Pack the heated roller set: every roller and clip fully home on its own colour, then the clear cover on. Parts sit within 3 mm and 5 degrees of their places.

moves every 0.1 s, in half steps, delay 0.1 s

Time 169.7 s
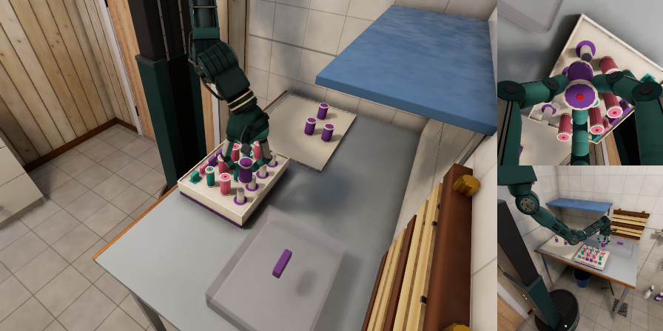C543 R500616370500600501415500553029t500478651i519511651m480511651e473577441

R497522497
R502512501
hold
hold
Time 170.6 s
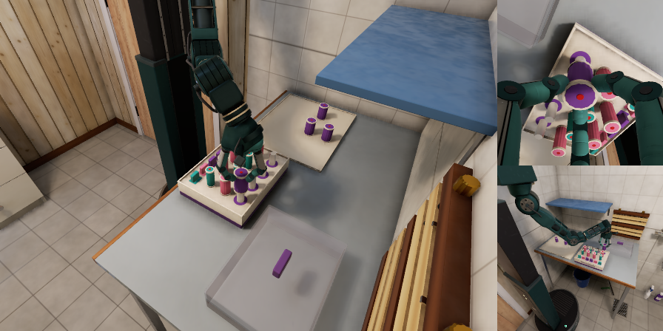C543 R499621369500600499416501554029t500478651i519511651m480511651e473579442

R500532500
R500536500
R500536500
R500530500
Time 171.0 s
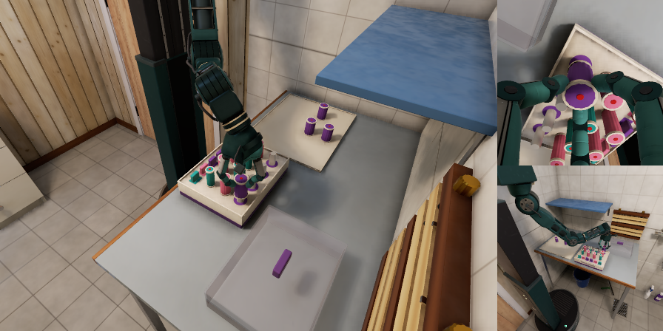C543 R499627369500600499416501554029t500478651i519511651m480511651e473579443

R500520500
R500512500
hold
hold
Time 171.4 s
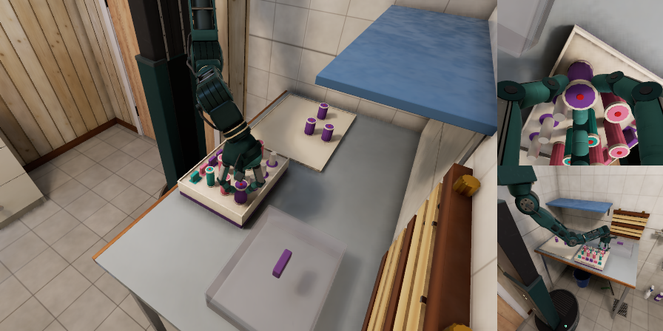C543 R499632369500600498416501554029t500478651i519511651m480511651e472580444

hold
Rt500515493i480489489m520489489
R502500501t500505498i493496497m507496497
Rt500499500i501500500m499500500
R500500500t500499500
R500500500t500499500i501501500m499501500
R500498500t500498500i501501500m499501500
R500484500t500494500i505503500m495503500
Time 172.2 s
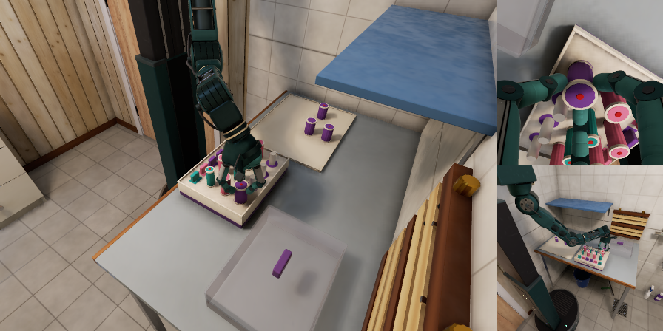C543 R499631369500600498416501554033t500475651i522512651m478513652e472580444

R501468503t500491500i507504500m492504500
R505454509t500493501i507504501m493504501
R514452520500498500500t500496501
R529460541500494500500
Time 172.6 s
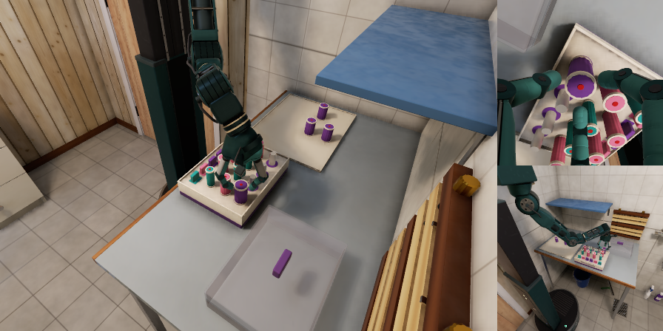C543 R500624370500600498416501554050t500466652i529516652m471517652e473580444

R544474564502492501500
R559490585502488501500
R566500599502486501500
R572508606502482501500
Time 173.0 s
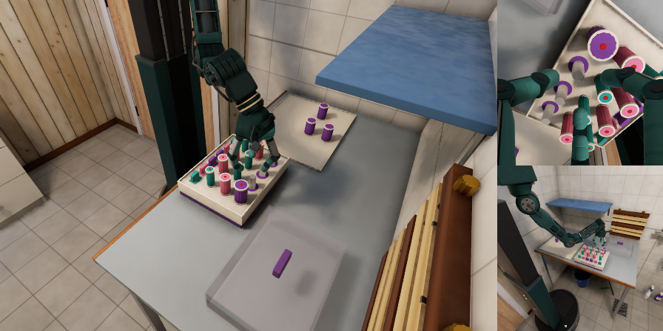C543 R510620384500600498412501548052t500466652i530517652m470517652e477586455

R572510606500480500500
R572510606502476501500
R571510605503476499500
R571510603503476499500
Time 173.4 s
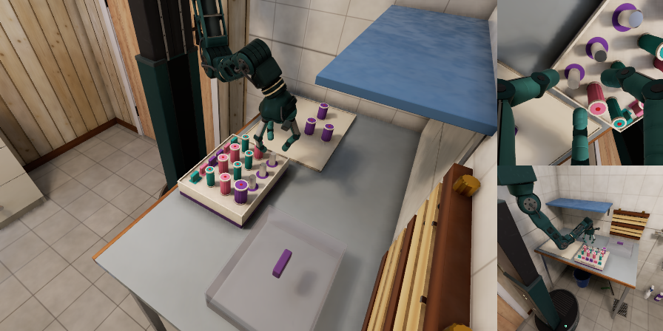C543 R525622406500600498406500533052t500466652i530517652m470517652e480591467

R571510603503476499500
R571508603502476501500
R572510606500476500500
R572510606501476498500
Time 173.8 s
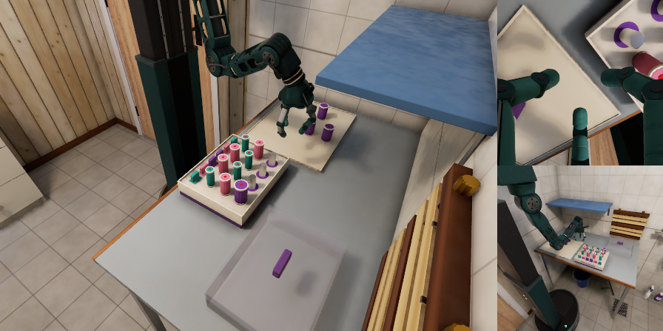C543 R539623426500600499402500519052t500466652i530517652m470517652e481593474

R571510605503478499500
R566510599503482499500
R563514591503486499500
R554524577501490498500
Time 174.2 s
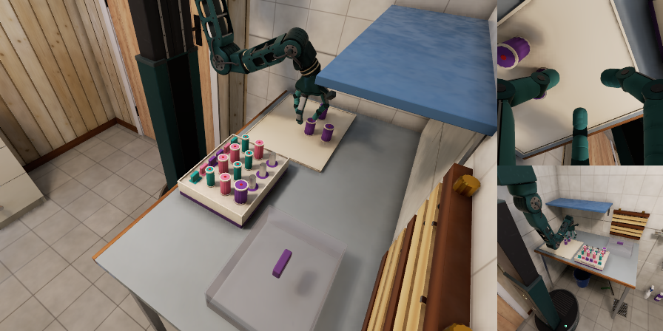C543 R555626450500600499400500502052t500466652i530517652m470517652e486593482

R544530562500492500500
R528536543500494500500
R518538526
R506532511
